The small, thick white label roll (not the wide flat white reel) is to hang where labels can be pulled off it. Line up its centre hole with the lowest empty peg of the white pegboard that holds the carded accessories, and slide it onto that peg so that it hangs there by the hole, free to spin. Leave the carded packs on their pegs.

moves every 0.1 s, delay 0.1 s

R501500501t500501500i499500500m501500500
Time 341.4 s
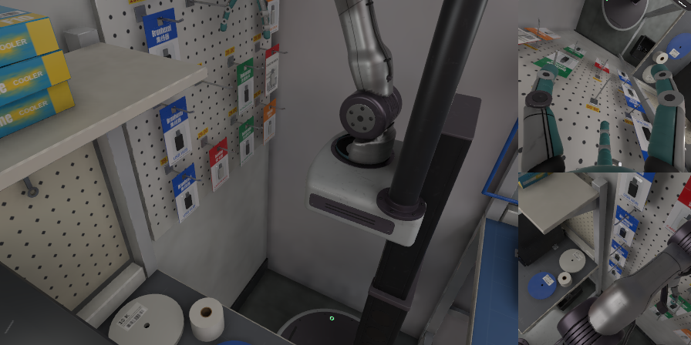C537 R495560474500600500449500414120t500431623i559534623m441534623e538521442

R499500493500497500500t500505500i496498500m504498500
R495500479500493500500
R493499468500489500500t500505500i496498500m504498500
R490497454501485500500t500503500i497498500m499500498
R487496441502483501500t500502501i495497501m498501499
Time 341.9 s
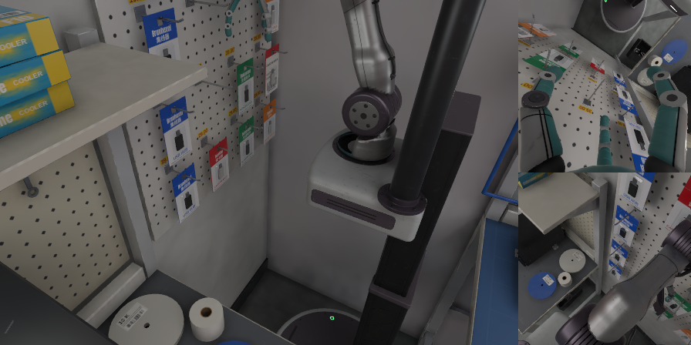C537 R495561469500600499457499410108t500437623i555532624m451528626e539520439

R491498445501483500500t500515503i479488503m518490502
R500500463500485499500t500529501i462478498m536479498
R506500478499489500500t500504500i495497500m505497500
R506499489499493500500t500489497i515509497m485509497
R503499496
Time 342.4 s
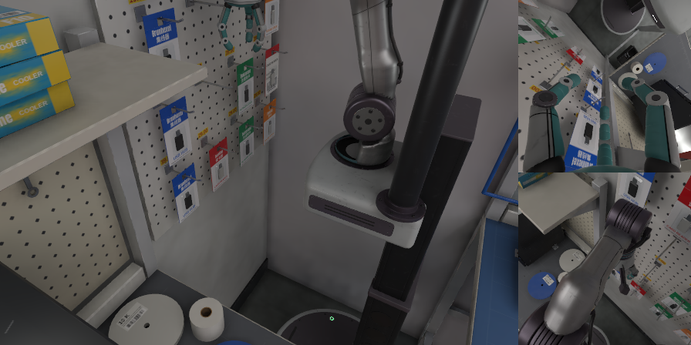C537 R492560445500600500481500402066t500454626i532518625m468518626e545518430

Rt500490498
hold
hold
hold
hold
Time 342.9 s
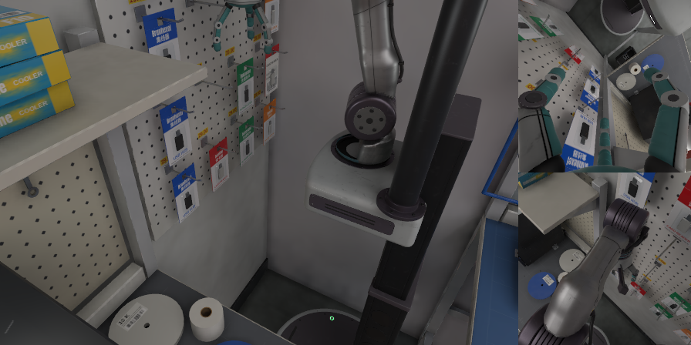C537 R492560444500600500482500402107t500440623i552530623m448530624e545518430

R501500502
hold
hold
R501499501
hold
hold
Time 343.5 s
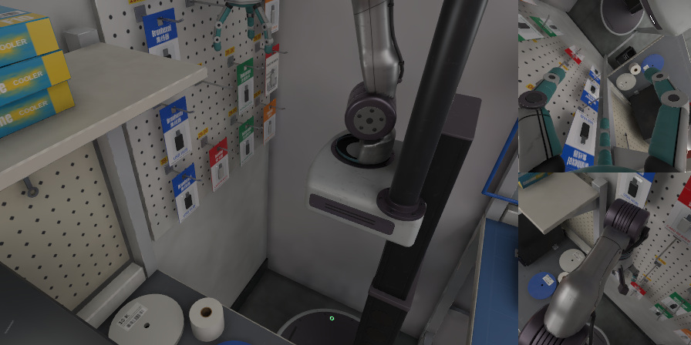C537 R492560444500600500482500402107t500440623i552530623m448530624e545518430

R501502502
R501505501e500505500
R501508501e500510500
R500512501e500513500
R500515501e500515500
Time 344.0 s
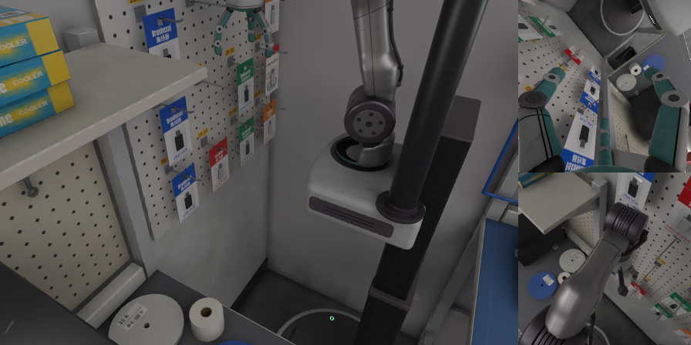C537 R492563444500600500482500402107t500440623i552530623m448530624e545520430

R501518501e500519500
R501521502e500522500
R501523502e500522500
R501526501e501521500
R501526501e502521499
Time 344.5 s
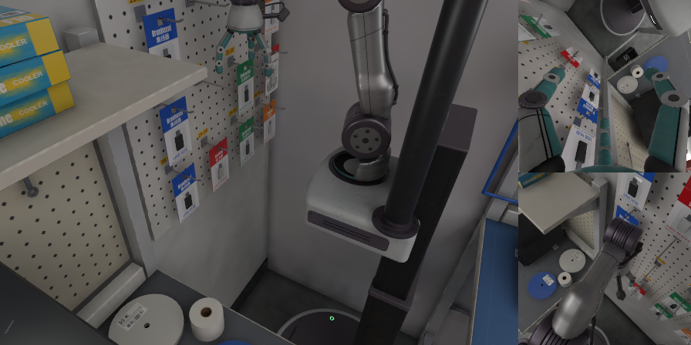C537 R492574445500600500482500402107t500440623i552530623m448530624e545530430

R501523501e500521500
R500520501e500521500
R500520501e500521500
R501521501e500521500
R501521501e500521500
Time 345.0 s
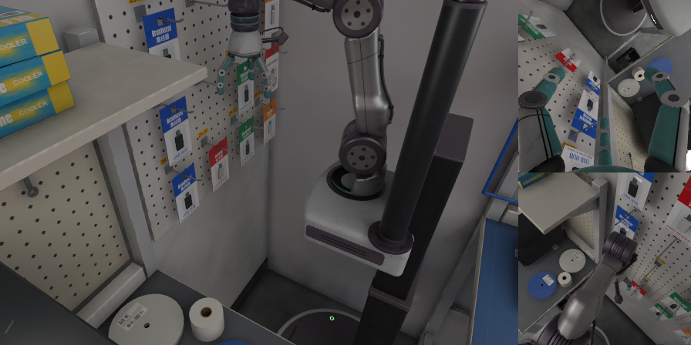C537 R492586444500600500482500402107t500440623i552530623m448530624e545541430

R501520502e500521500
R500521502e500521500
R500520501e500521500
R501520501e500521500
R501521501e501521500
